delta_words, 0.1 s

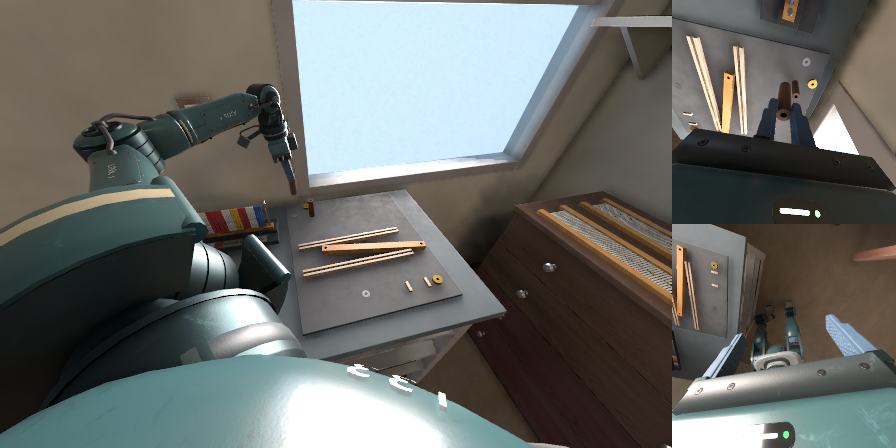R 363 77 56, 0 100 0, 68 0 -73, 110. L -136 340 595, 17 99 4, -21 -1 98, 19. Base. Head 47 42. Camera 549, 0 67 74, 100 0 0

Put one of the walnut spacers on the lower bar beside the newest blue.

L left 47 up 23 near 18 tipaway 0 close 18 B500500500
